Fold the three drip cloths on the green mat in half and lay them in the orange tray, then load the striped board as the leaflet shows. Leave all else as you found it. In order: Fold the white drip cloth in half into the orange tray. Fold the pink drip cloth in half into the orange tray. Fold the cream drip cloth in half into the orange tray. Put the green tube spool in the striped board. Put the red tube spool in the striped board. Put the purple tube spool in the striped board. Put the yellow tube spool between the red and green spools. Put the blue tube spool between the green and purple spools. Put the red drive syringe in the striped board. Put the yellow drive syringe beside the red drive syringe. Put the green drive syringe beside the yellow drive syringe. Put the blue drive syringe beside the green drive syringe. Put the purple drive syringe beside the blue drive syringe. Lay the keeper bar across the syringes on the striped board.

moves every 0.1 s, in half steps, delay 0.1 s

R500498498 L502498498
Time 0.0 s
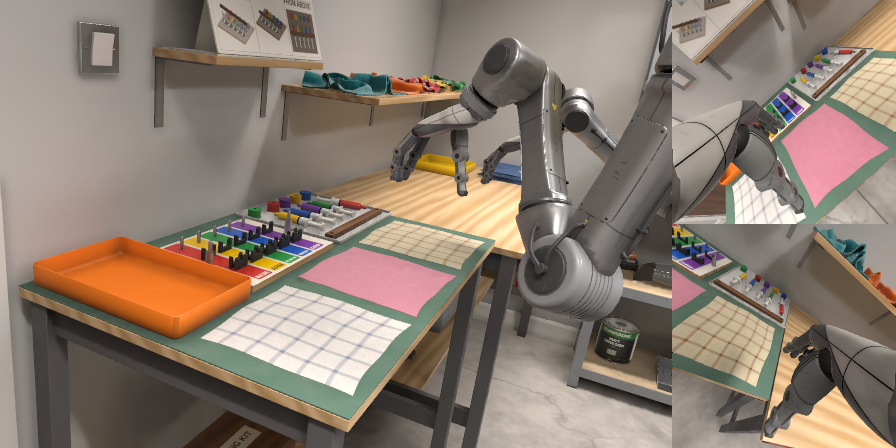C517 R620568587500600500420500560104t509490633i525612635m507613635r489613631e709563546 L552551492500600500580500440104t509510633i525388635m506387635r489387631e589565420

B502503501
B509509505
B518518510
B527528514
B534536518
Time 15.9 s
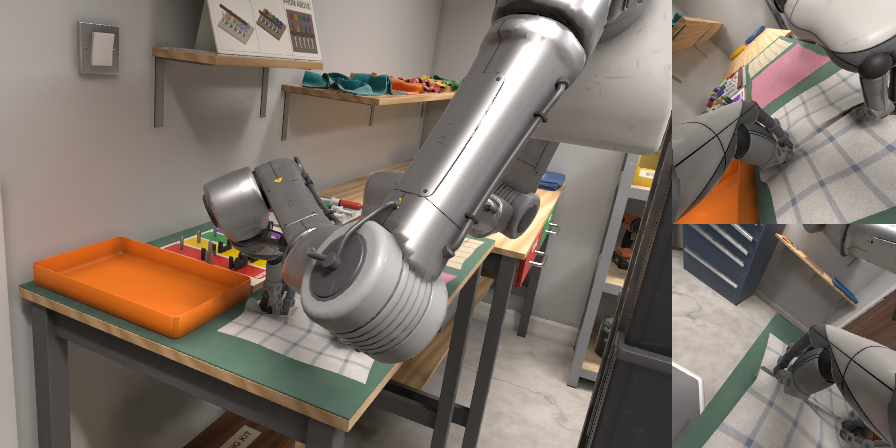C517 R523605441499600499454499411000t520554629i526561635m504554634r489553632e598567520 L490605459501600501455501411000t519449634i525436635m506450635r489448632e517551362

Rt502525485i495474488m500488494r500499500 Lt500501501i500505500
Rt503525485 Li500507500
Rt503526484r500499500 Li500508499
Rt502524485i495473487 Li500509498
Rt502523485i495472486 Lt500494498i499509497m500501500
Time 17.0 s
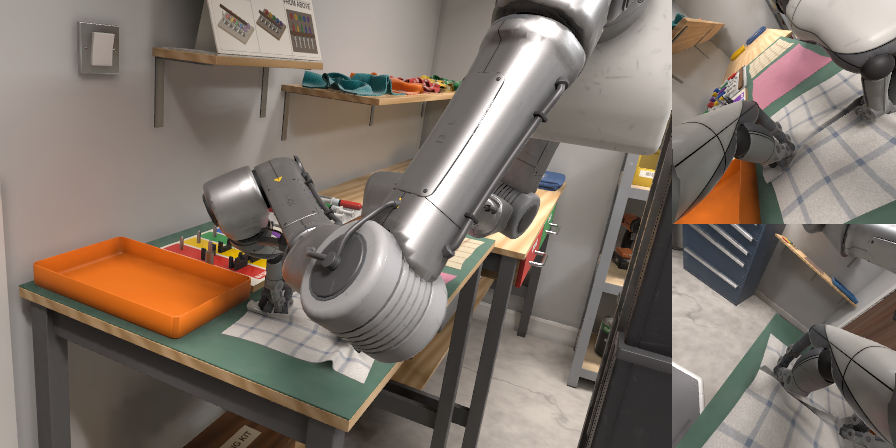C517 R523605441499600499454499411000t520558628i526563637m505544630r489550631e598567520 L490605460501600501455501411000t520444633i526439637m505458630r489449632e517551362

Rt502523485 Lt505464477m500502499
Rt502523485m500498499 Lt505464477
R502498500500500500500t502523485 L502498500500500500500t505465477
Rt502523485i493471486m500497499 Lt504465477
Rt502523485 Lt504465477
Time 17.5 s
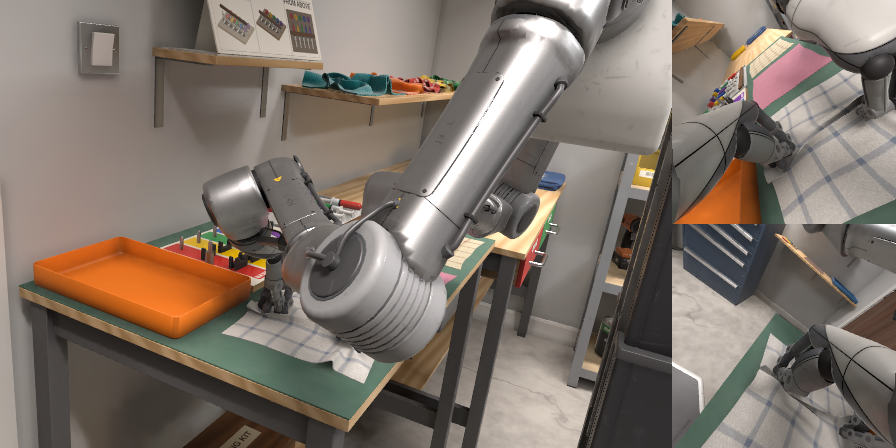C517 R523605441499600499454498411000t520558628i527562636m506543629r489551632e598567520 L490605460501600501455502411000t520443632i527439637m505459630r489449632e517551362

Rt502524485i493471486 Lt504465477
Rt502524485 Lt504465477
Rt502523486i494473488 Lt504466478i493529486m500501499r500499500
Rt499507495i496484493m501511504r500511502 Lt501483490i495516493m501489504r499490501
Rt494474506i500510500m501529508r500527503 Lt495520502i500489500m501471507r499474502
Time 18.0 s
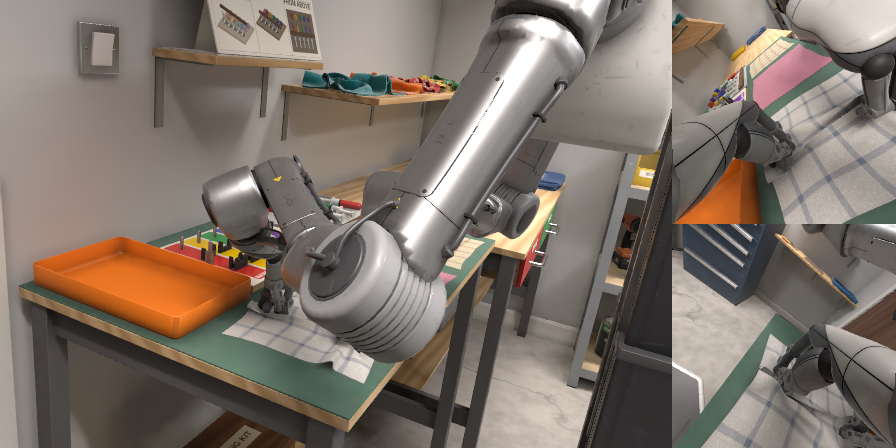C517 R523605441499600499454499411000t520559628i526563637m505542629r489552632e598567520 L490605460501600501455502411000t520443632i527438637m505459629r489448632e517551362

Rt491453507i500523500m501548507r500535500 Lt492544502i500475499m501455506r500465501
Rt492452506i500527500m500537504r500526499 Lt493541503i501474500m501457504r500468498
Rt495467500i499524499m500521499r500512498 Lt495533500i499477499m500475500
Rt497482497i499514498m500516497r500509498 Lt497520498m500489499r500491498
Rt499495499i499506499m500510498 Lt498515498i499495499
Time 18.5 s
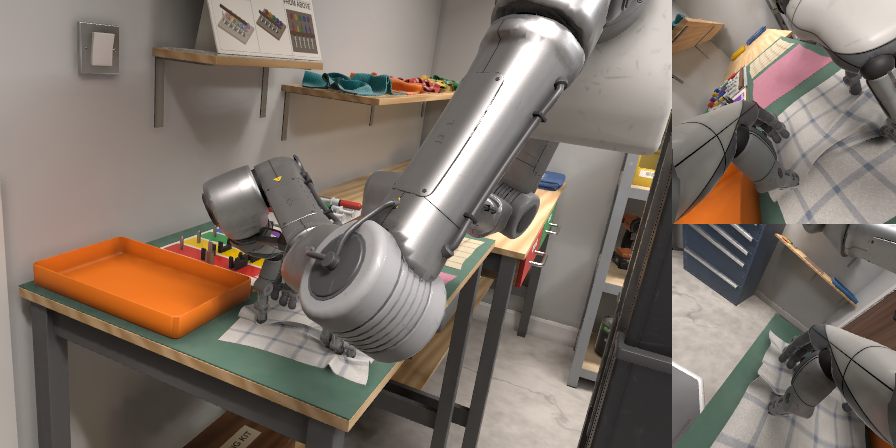C517 R523605441499600499454499411065t512509634i525591636m506589636r489588632e598567520 L490605460501600501455502411062t512487635i526409636m507409636r488407631e517551363

Rt500501500i500501500m500504500 Lt499507498
Ri500499500m500498501r500502500 Lt500499500
Lt501495501
Rt500501500i500499500
hold
